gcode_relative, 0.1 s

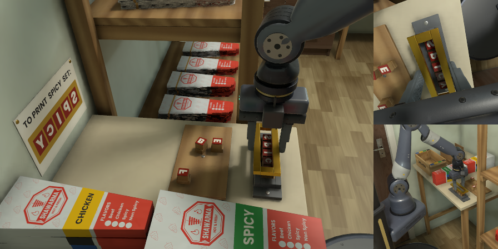R 354 -219 58, 0 0 -100, -91 41 0, 47. Base. Camera 596 189 500, -16 -75 -64, -96 26 -6

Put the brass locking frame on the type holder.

G91 G1 X-0.7 Y0.0 Z-0.5 A0.0 B0.0 C0.0 S35.5
